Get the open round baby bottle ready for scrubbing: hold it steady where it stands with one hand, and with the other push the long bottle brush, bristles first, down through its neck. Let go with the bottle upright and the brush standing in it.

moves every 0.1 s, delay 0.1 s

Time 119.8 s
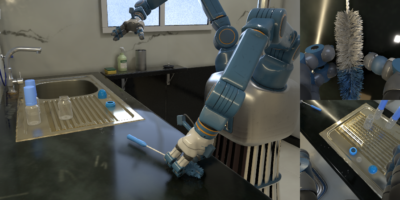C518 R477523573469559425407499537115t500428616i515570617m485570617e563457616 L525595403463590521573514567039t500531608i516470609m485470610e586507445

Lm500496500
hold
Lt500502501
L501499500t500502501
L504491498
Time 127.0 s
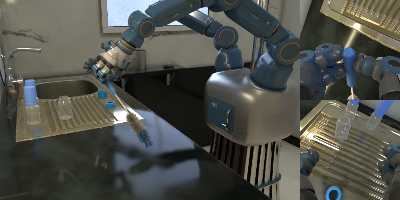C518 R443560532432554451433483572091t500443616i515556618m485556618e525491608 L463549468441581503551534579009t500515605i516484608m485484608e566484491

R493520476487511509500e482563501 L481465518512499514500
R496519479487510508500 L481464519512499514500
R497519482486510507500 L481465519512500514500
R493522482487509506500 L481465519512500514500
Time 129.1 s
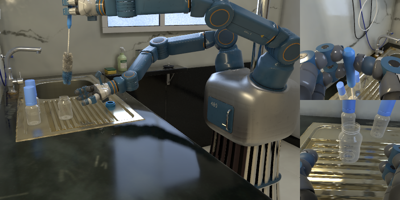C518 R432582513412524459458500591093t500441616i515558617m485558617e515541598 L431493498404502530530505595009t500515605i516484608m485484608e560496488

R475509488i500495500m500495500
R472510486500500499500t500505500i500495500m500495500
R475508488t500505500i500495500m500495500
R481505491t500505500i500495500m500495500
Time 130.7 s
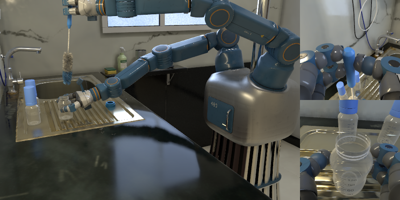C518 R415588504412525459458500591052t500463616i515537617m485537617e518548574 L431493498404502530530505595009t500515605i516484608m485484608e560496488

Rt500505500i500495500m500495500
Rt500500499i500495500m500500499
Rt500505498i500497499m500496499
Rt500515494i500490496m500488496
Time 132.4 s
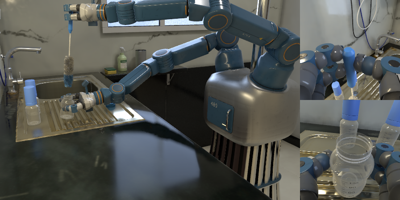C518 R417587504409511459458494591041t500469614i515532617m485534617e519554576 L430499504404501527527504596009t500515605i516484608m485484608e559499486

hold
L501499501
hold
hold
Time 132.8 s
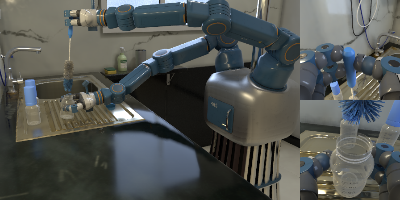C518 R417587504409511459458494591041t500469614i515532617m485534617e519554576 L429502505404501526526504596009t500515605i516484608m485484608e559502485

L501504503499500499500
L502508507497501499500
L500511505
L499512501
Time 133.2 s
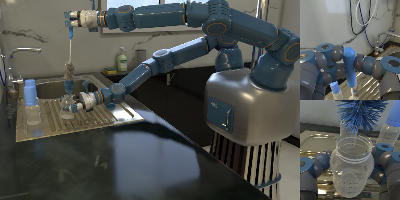C518 R417587504409511459458494591041t500469614i515532617m485534617e519554576 L429504506404502527527506596009t500515605i516484608m485484608e559502484

L498515500500498500500
L498517502500497500500
L498520500501497500500
L498520498501496500500
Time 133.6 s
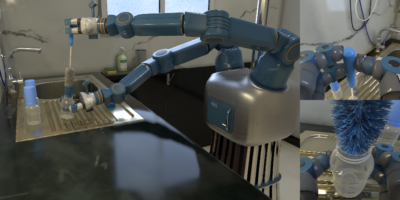C518 R417587504409511459458494591041t500469614i515532617m485534617e519554576 L428511507403503525525506597009t500515605i516484608m485484608e557512481

L498518498501496500500
L498517499501497500500
L498511499500498500500
hold
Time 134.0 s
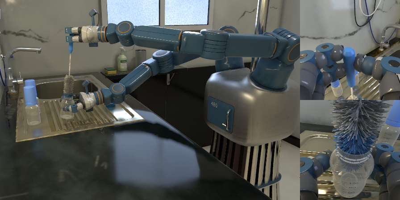C518 R417587504409511459458494591041t500469614i515532617m484534617e519554576 L428517506402502520520505598009t500515605i516484608m485484608e556525479

hold
hold
Ri500480492m501479492 L499511501500498500500
L498518501500497500500t500488491i499511494m500512491
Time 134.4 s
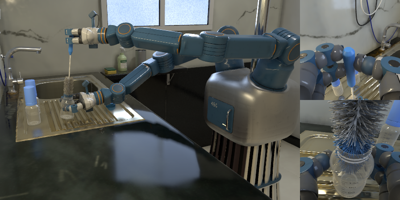C518 R417587504409511459458494591041t500469614i515532617m484534617e519554576 L428518506402502519519505598009t500515605i516484608m485484608e556526480

L496523500501497499500
L496521500501496500500
L498519501500496500500
L497523499500497499500
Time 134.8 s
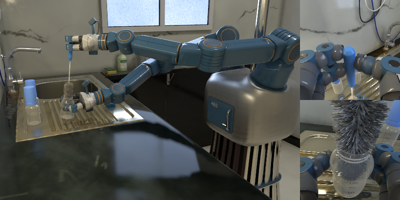C518 R417587504409511459458494591041t500469615i515532617m484534617e519554576 L427525506401501513513504599009t500516606i516484608m486484608e555534482

L496521498
L497518499
L498515500
L498513500
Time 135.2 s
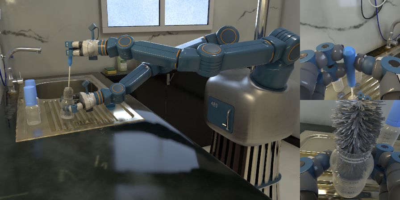C518 R417587504409511459458494591041t500469615i515532617m484534617e519554576 L426529506401501512512504599009t500516606i517484608m486484608e555538484

hold
L498510500
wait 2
Lt500490492i498508495m498509494
L499508500t500497497i499503498m499503498
L499507500t500501500i500499500m500499500
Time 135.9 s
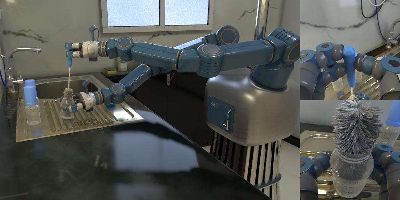C518 R417587504409511459458494591041t500469615i515532617m484534617e519554575 L426530506401501512512504599009t500516606i517484608m486484608e555539484

L499506500t500501500
Lt500502500i500499500m500498500
R501499501 L500498502t500502500i500498500m500497500
Lt500507500i499494500m500494500
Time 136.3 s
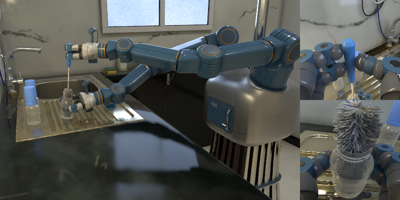C518 R417587504409511459458494591041t500469615i515532617m484534617e519554576 L425532506401502511511504599012t500518606i517482609m486483608e555539484

L501498501t500513501i498487500m499488501
Lt500517502i498484501m499484502
Lt500519505i499482505m499481505
hold
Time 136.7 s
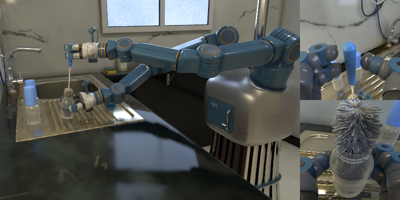C518 R417587504409511459458494591041t500469615i515532617m484534617e519554576 L426532506401502511512504599032t500528607i516473609m486474609e555539484

hold
hold
hold
hold
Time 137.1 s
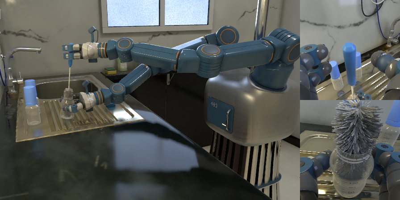C518 R417587504409511459458494591041t500469615i515532617m485534617e519554576 L426532506401502512512504599059t500542611i516460614m485460613e555539484

Rt500520491i500480491m501479491
L501499500
hold
hold
hold
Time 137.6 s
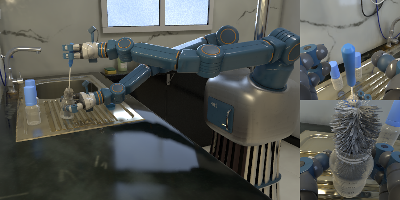C518 R417587504409511459458494591041t500468615i515531616m485533617e519554576 L426532506401502512512504599059t500542612i516460614m485460613e555539484

L506499500
R500499500 L513499498
R499500499500500498500 L519498492e512516477
R497500499501500496500 L523496488
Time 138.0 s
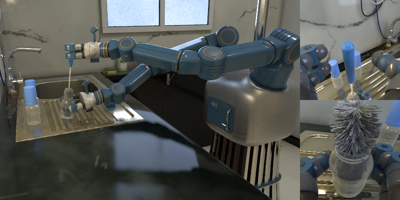C518 R417587504409511459458494591041t500468615i515531616m485533617e519554576 L428532506401502511512504599059t500542612i516460614m485460613e557541480

R496500500501500494500 L524494482
R495500500501500492500 L524491475
R496500499502500492500 L523490472
R497500499501500494500 L522490472500500501500e519500472
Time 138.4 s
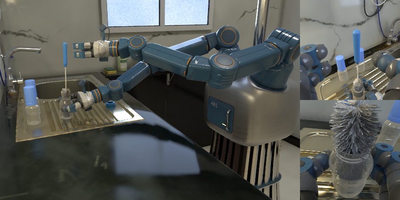C518 R415588504411519459458497591041t500468615i515531616m485533617e519551574 L439529498401502511511504599059t500542612i516460614m485460613e564545467

L519491476e517500477
L515492482e513499483
L508496491e507498491
L502498497
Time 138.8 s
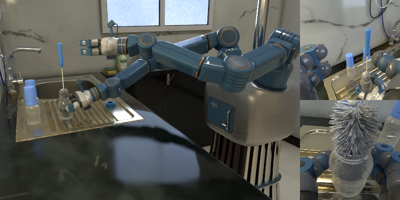C518 R414588504412525459458498591041t500468615i515531616m485533617e518549572 L447525487401501511511504599059t500542612i516460614m485460613e572545457

hold
hold
Rt500520492i500483493m501481493
R500500501t500516495i500486495m501484495
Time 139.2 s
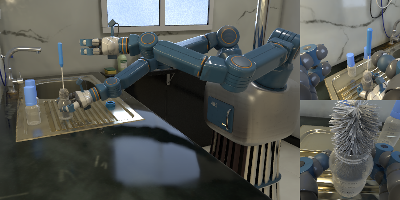C518 R414588504412525459458498591041t500468615i515531616m485533617e518548572 L447525486401501511511504599059t500542612i516460614m485460613e572545456

R500501501t500511497i500490497m501488497
R501502500t500507498i500493498m501492498
Rt500506499i500495499m501493499
Rt500505499i499496499m500494499
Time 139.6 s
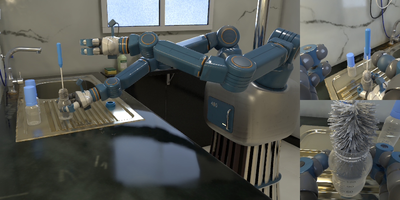C518 R414588504412524459458498591043t500467616i516531617m486533617e519549572 L447525486401501511511504599059t500542612i516460614m485460613e572545456

Rt500505499i499497499m500495499
Rt500504499i499498499m500496499
Rt500503499m500497499
Rt500501500i500499500m500499500
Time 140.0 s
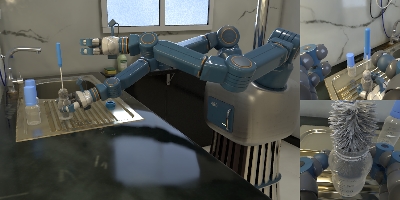C518 R414588504412524459458498591044t500466616i516532617m486534617e519549572 L447525486401501511511504599059t500542612i516460614m485460613e572545456

R501502500t500499500i500499500m501500500
Rt500499500i500501500m500501500
Rt500498500i500502500m500502500
R500500500t500497500i500503500m499503500
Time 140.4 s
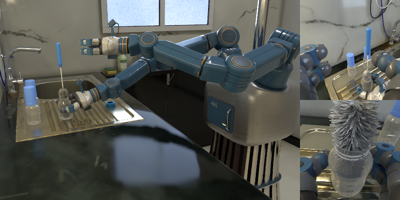C518 R414589504412525459458498591046t500465616i516533617m486535617e519549572 L447525486401501511511504599059t500542612i516460614m485460613e572545456

Rt500493500i500506500m499506500
Rt500489500i499511500m499511500
Rt500485499i499516500m499515500
Rt500483499i499519500m500518500
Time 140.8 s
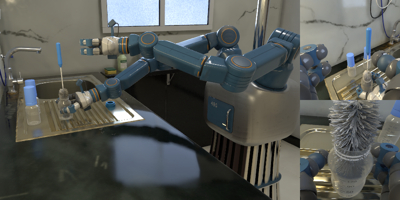C518 R414589504412525459458498591061t500457616i516540617m485542617e519549572 L447525486401501511511504599059t500542612i516460614m485460613e572545456

Rt500483500i500518500m500518500
Rt500488500i500513500m500512500
hold
R501499501
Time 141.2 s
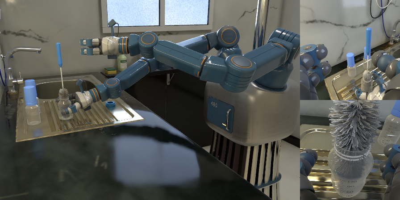C518 R414589504412525459458498591096t500440616i515558618m485559618e519549572 L447525486401501511511504599059t500542612i516460614m485460613e572545456

R506497503
R511494505
R517491508e494492532
R522490510
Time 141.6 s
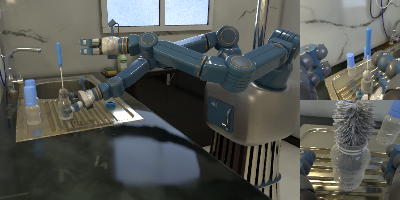C518 R417587505412525459458498591099t500438616i515560618m485561618e517547577 L447525486401501511511504599059t500542612i516460614m485460613e572545456

R525487512
R527483512
R529480513
R528479513
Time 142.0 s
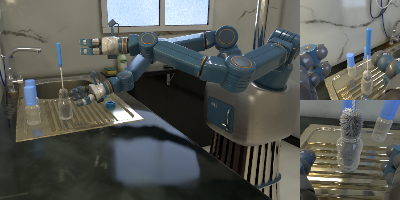C518 R429581511412524459458498591099t500438616i515560618m485561618e515542593 L447525486401501511511504599059t500542612i516460614m485460613e572545456

R523482511
R517486508
R510492504
hold
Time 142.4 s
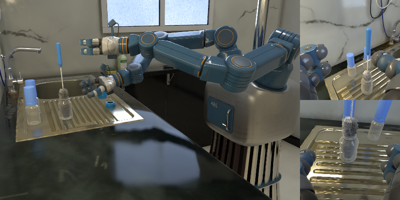C518 R438574515412525459458498591100t500438616i515560618m485561618e515534603 L447525486401501511511504599059t500542612i516460614m485460613e572545456

R500499500
hold
hold
hold
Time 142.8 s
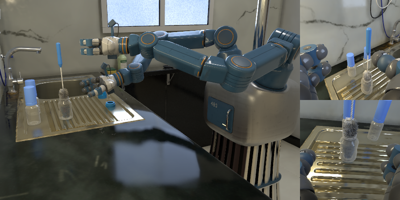C518 R438574515412525459458498591100t500438616i515560618m485561618e515533604 L447525486401501511511504599059t500542612i516460614m485460613e572545456

hold
hold
hold
hold
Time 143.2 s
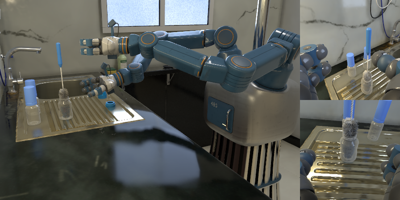C518 R438574515412525459458498591100t500438616i515560618m485561618e515533604 L447525486401501511511504599059t500542612i516460614m485460613e572545456

hold
hold
hold
hold
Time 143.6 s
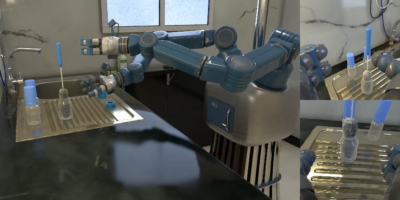C518 R438574515412525459458498591100t500438616i515560618m485561618e515533604 L447525486401501511511504599059t500542612i516460614m485460613e572545456

done
